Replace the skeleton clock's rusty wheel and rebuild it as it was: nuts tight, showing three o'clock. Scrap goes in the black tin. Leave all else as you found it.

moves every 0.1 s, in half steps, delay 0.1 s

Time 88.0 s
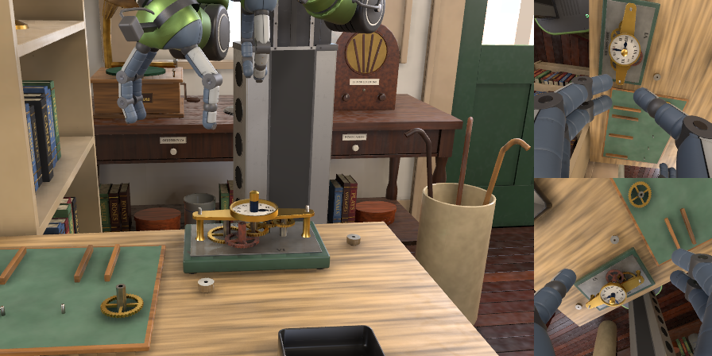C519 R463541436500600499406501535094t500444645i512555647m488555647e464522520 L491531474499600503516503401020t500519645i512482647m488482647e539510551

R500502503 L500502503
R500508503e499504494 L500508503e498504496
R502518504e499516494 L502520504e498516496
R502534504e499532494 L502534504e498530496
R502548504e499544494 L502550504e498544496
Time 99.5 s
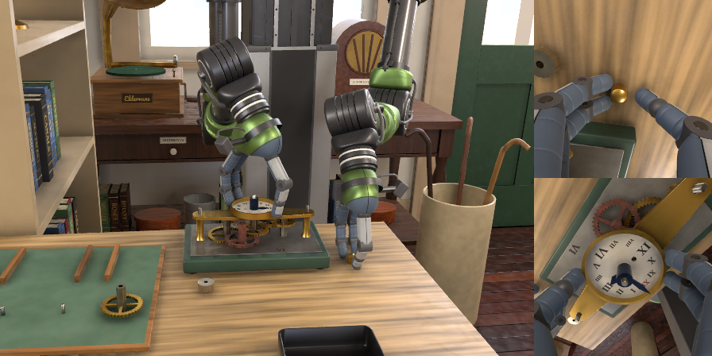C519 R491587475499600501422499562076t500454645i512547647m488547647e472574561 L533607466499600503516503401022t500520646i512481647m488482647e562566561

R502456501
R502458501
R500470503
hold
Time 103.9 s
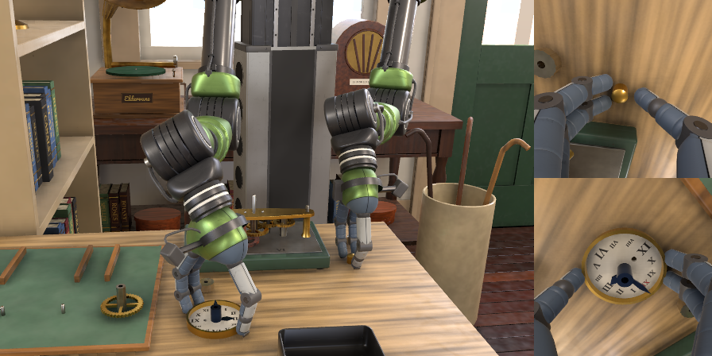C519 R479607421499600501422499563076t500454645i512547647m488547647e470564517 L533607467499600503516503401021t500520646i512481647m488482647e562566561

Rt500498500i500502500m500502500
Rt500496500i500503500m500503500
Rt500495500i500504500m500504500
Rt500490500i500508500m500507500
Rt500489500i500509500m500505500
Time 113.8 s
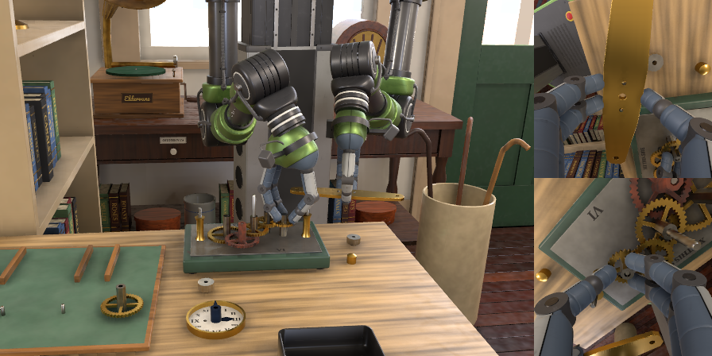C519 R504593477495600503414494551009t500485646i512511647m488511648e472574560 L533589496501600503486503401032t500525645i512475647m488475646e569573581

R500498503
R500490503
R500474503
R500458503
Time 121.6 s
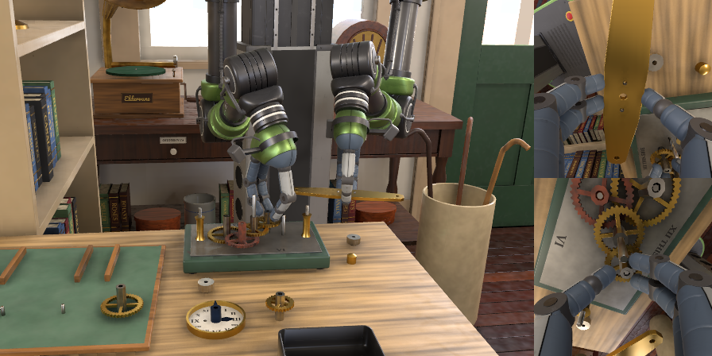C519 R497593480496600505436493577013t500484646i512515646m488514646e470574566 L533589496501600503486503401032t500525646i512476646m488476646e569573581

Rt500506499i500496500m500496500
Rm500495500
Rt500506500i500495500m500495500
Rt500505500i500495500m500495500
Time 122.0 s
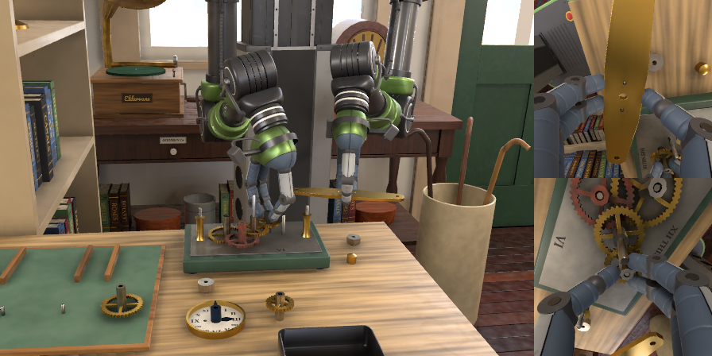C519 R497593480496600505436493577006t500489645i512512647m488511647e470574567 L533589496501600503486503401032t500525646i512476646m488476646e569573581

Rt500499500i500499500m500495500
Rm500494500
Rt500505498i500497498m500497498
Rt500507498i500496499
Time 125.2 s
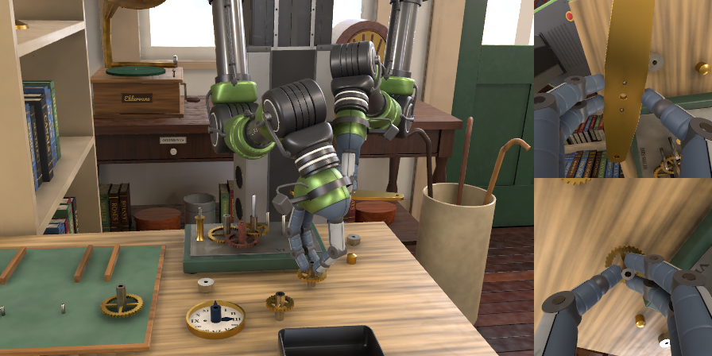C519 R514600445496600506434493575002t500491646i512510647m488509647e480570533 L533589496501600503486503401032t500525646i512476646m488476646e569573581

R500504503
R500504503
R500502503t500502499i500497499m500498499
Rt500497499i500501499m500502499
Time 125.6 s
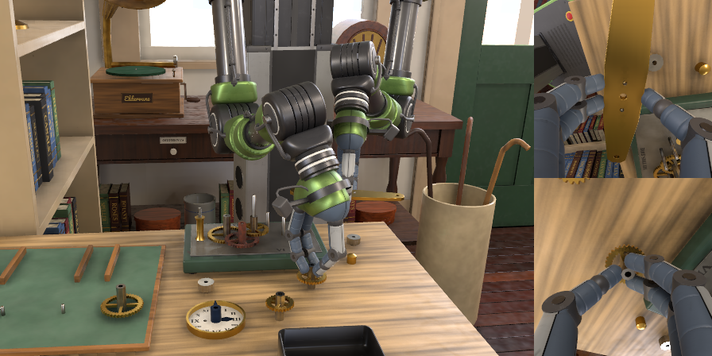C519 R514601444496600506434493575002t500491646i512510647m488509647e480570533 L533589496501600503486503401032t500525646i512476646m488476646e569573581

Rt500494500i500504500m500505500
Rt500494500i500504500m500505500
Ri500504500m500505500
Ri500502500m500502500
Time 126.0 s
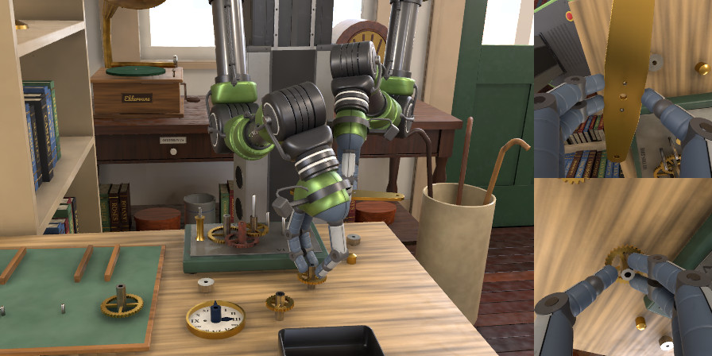C519 R514601445496600506434493575011t500485645i512514647m488514647e480570533 L533589496501600503486503401032t500525646i512476646m488476646e569573581

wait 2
R500476503m500499500
R500450503
R498414503
R496390509
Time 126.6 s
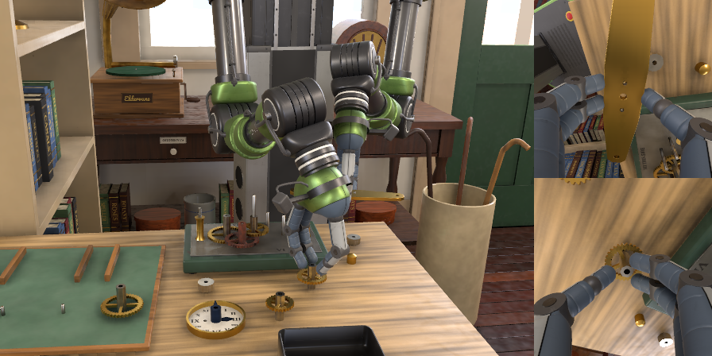C519 R514598445496600506434493575014t500484646i512515646m488515646e480570533 L533589496501600503486503401032t500525646i512476646m488476646e569573581

R484380523
R470384542500502500500
R452408567
R436434587499504502500
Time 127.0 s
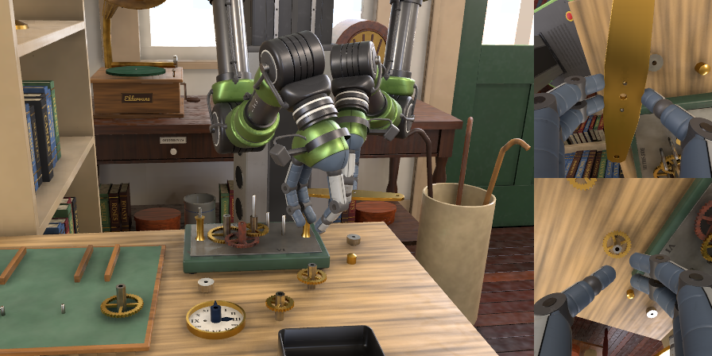C519 R512580447496600505434493575014t500484646i512515646m488514646e481569528 L533589496501600503486503401032t500525646i512476646m488476646e569573581

R425464601
R419484609499504502500
R419502609
R427518602502504501500
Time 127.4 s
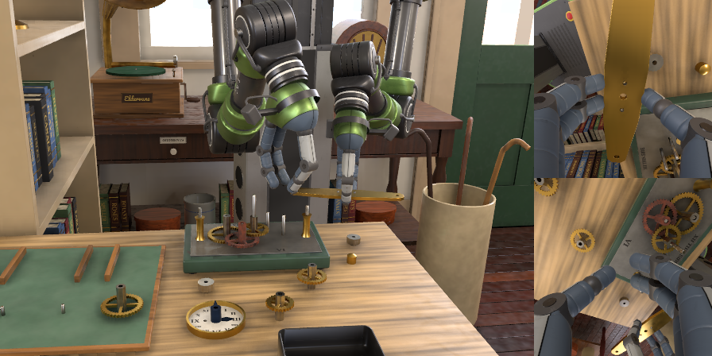C519 R501572461496600504435494576014t500484646i512515646m488514646e477571536 L533589496501600503486503401032t500525646i512476646m488476646e569573581

R448548573
R473576542502502501500
R490586517
R498580506 L502500501
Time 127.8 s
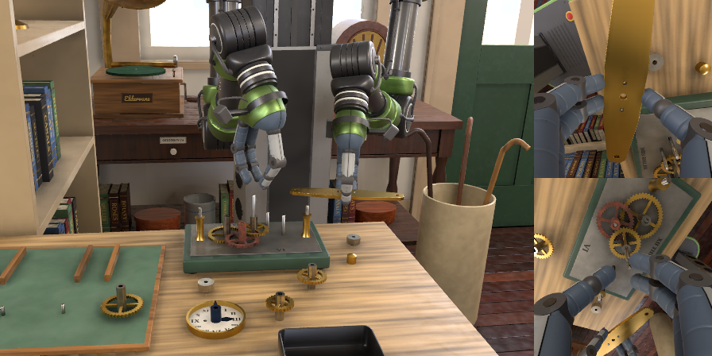C519 R492577474496600505437494577014t500484646i512515646m488514646e473574552 L533589496501600503486503401032t500525646i512476646m488476646e569573581

R499554502
hold
hold
R500504503
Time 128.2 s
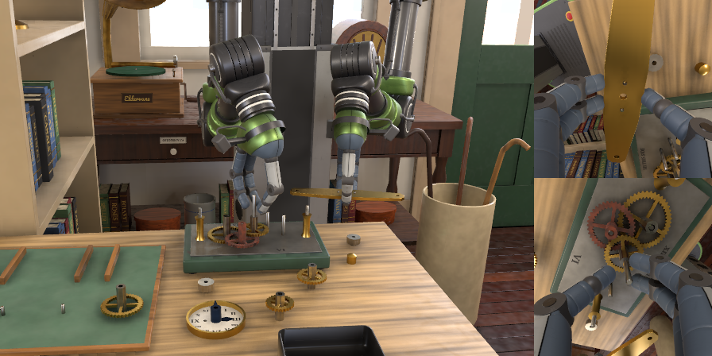C519 R491587474496600505437493577014t500484646i512515646m488514646e472574559 L533589496501600503486503401032t500525646i512476646m488476646e569573581

hold
hold
R500514503
R500528503
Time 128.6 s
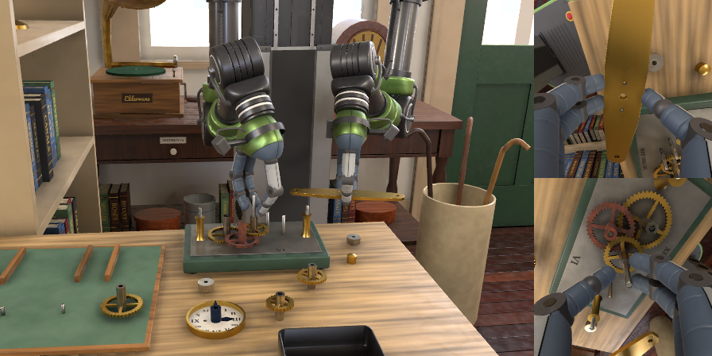C519 R491588474496600505437493577014t500484646i512515646m488514646e472574560 L533589496501600503486503401032t500525646i512476646m488476646e569573581

R500534503
R500532503
R500522503
hold
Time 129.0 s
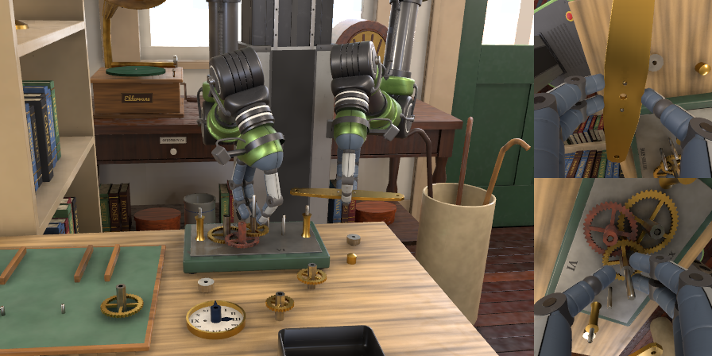C519 R491592474496600505437493577014t500484646i512515646m488514646e472574562 L533589496501600503486503401032t500525646i512476646m488476646e569573581

hold
Rt500504500i500496500m500496500
Rt500505500
Rt500505500i500495500m500495500
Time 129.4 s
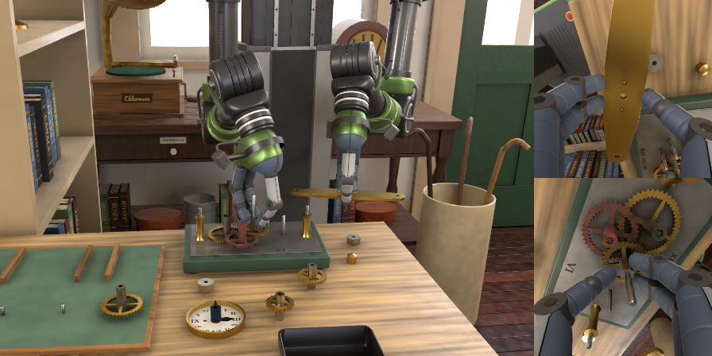C519 R491593474496600505437493577010t500486646i512513647m488513647e472574563 L533589496501600503486503401032t500525646i512476646m488476646e569573581

Rt500505500i500495500m500495500
Rt500501500i500495500m500495500
Rt500502499i500499499m500499499
Rt500506497i500497498m500497498
hold
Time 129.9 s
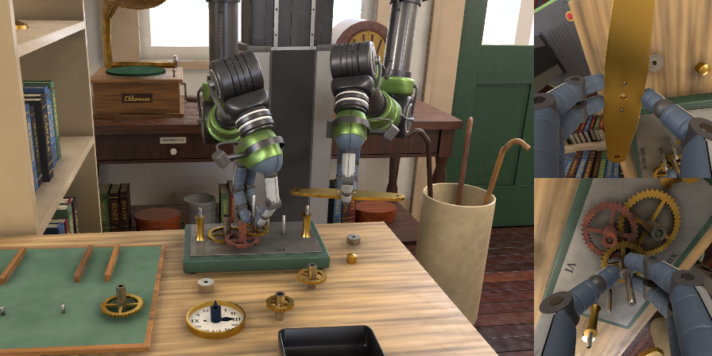C519 R491593474496600505437493577004t500489646i512510647m488509647e472574563 L533589496501600503486503401032t500525646i512476646m488476646e569573581

R500500503i500496498m500496498
R500490503i500495498
R500476503
R502454501
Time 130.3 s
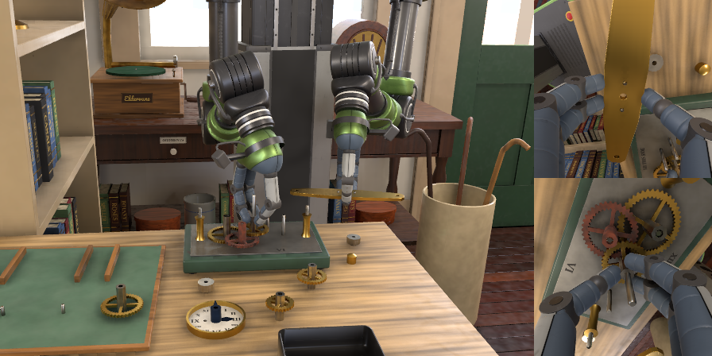C519 R491593474496600505437493577002t500490645i512510646m488509646e472574563 L533589496501600503486503401032t500525646i512476646m488476646e569573581

R502438501
R500426503
R500420503
R500424503
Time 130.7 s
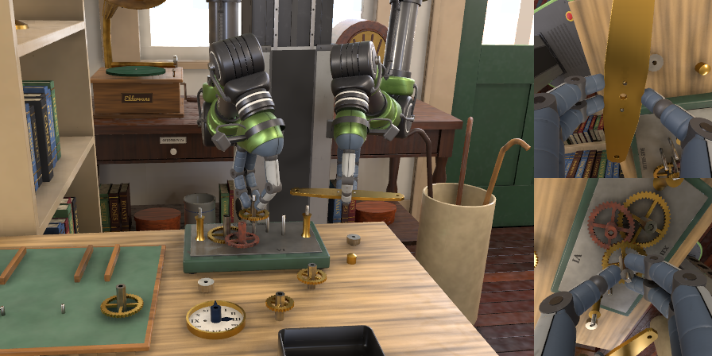C519 R491585474496600505437494577002t500490645i512510646m488509646e472574558 L533589496501600503486503401032t500525646i512476646m488476646e569573581

R500434503
R500456503
R500476503
hold
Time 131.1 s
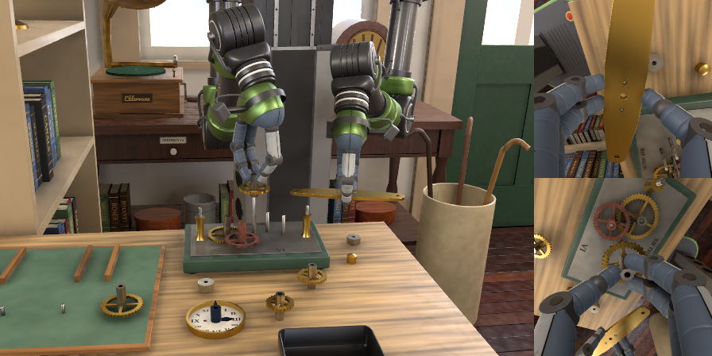C519 R491574474496600505437494577002t500490645i512510646m488509646e473574550 L533589496501600503486503401032t500525646i512476646m488476646e569573581

hold
hold
hold
R503486485
R507472463
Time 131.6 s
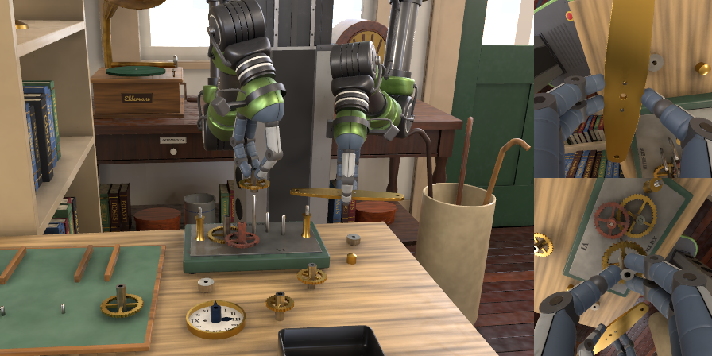C519 R491572474496600505437494577002t500490645i512510646m488509646e474574549 L533589496501600503486503401032t500525646i512476646m488476646e569573581

R511472422
R514484387
R517506367
R516526364
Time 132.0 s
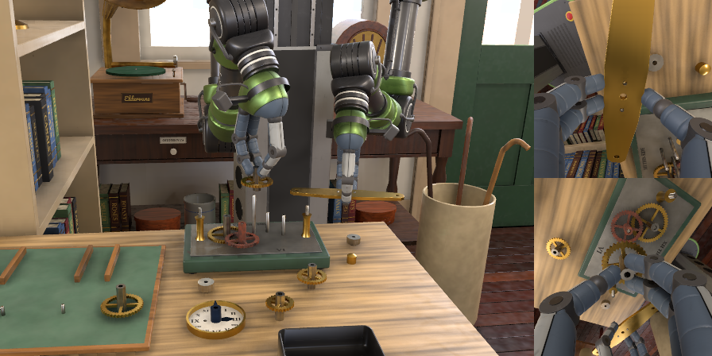C519 R493569464496600505437493577002t500490645i512510646m488509646e475572538 L533589496501600503486503401032t500525646i512476646m488476646e569573581

R513562386
R511598417
R507628453
R504640478
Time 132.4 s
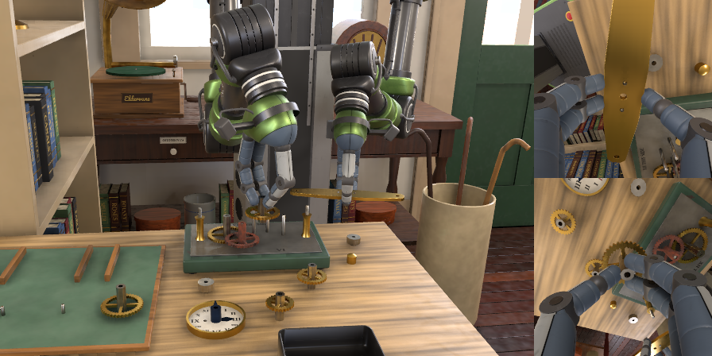C519 R495576445496600506437493577002t500490645i512510646m488509646e477568526 L533589496501600503486503401032t500525646i512476646m488476646e569573581

R502626494
R502600501
R500564503
R501536506
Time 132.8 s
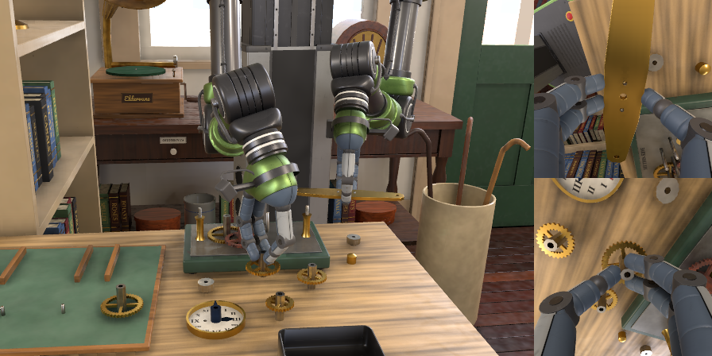C519 R495596441496600506437493577002t500490645i512510646m488509646e476570532 L533589496501600503486503401032t500525646i512476646m488476646e569573581

R500518503
hold
R500504503
Rt500504499i500496499m500498500
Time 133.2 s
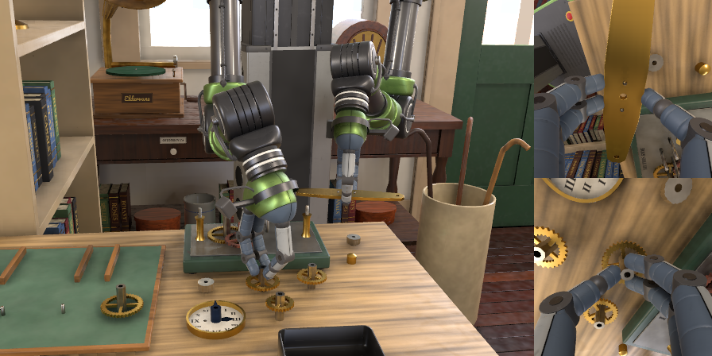C519 R495601442496600505437493577002t500490645i512510646m488509646e476571534 L533589496501600503486503401032t500525646i512476646m488476646e569573581

Rt500501500i500499500m500499500
Rt500499500i500501500m500501500
Rt500498500i500502500m500502500
Rt500497500i500503500m500503500
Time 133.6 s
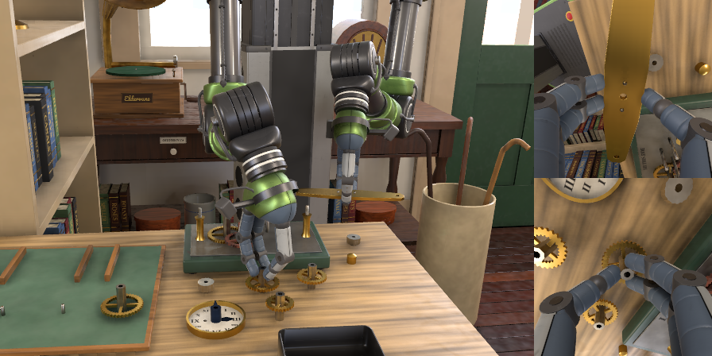C519 R495601442496600505437494577004t500489646i512511647m488509647e476571534 L533589496501600503486503401032t500525646i512476646m488476646e569573581

Ri500503500
Rm500502500
Rt500499500
Rt500498500m500502500
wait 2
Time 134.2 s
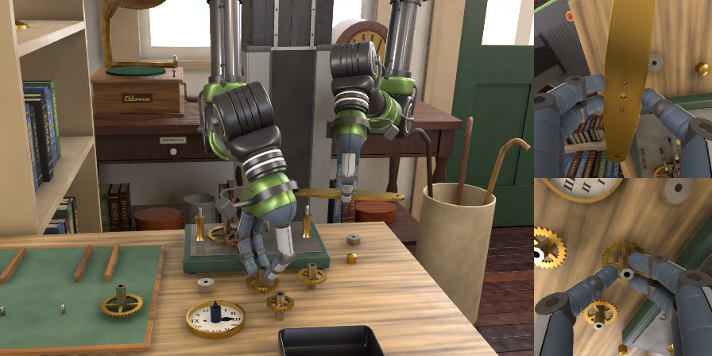C519 R495601442496600505437494577011t500485646i512514647m488513647e476571534 L533589496501600503486503401032t500525646i512476646m488476646e569573581

hold
R500478503
R501454506
R496424517
R489410536
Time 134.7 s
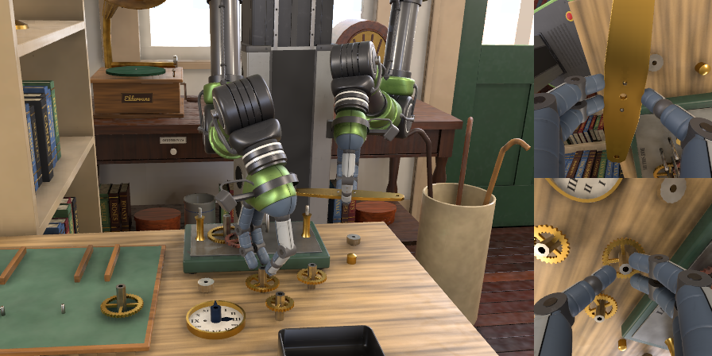C519 R495597442496600505437494577013t500485646i512514647m488514647e476571534 L533589496501600503486503401032t500525646i512476646m488476646e569573581

R479418566
R470440594
R464468612
R462490615
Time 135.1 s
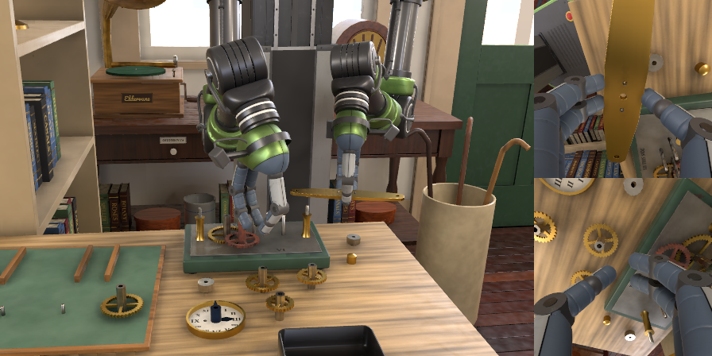C519 R492585452496600504437494577013t500485646i512514647m488514647e475571536 L533589496501600503486503401032t500525646i512476646m488476646e569573581

R468512593
R480528562
R491528533
hold
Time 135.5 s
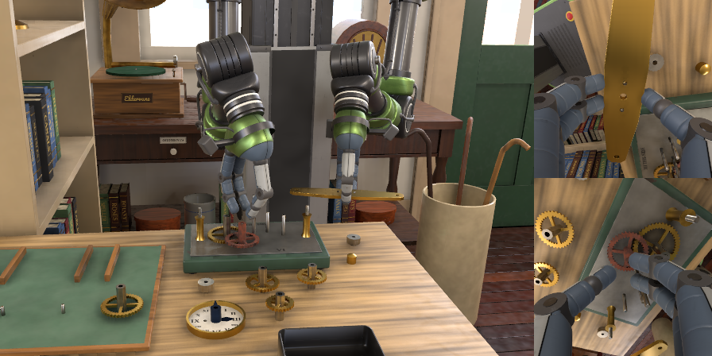C519 R487586466496600504437494577013t500485646i512514647m488514647e473574550 L533589496501600503486503401032t500525646i512476646m488476646e569573581

hold
hold
hold
hold
R500514503
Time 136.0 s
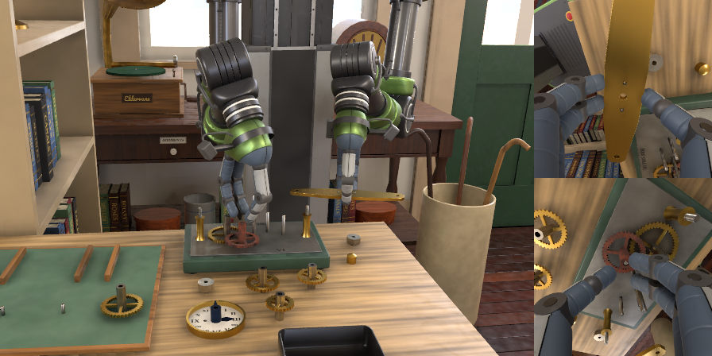C519 R487587466496600505437494577013t500485646i512514647m488514647e473574552 L533589496501600503486503401032t500525646i512476646m488476646e569573581

R500528503
R500536503
R499532502
R499522502
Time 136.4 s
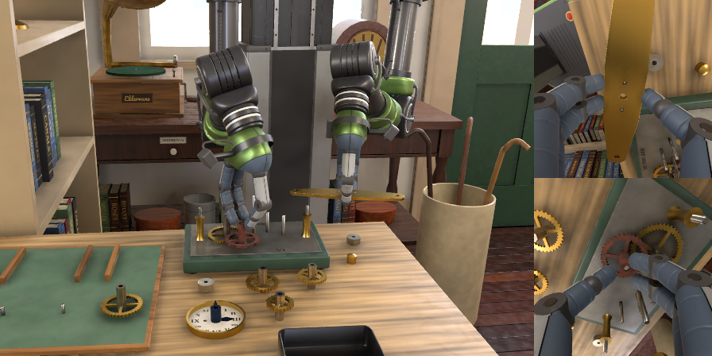C519 R487591467496600505437493577013t500485646i512514647m488514647e473574554 L533589496501600503486503401032t500525646i512476646m488476646e569573581

hold
hold
Rt500504500i500495500m500496500
Rt500505500m500495500
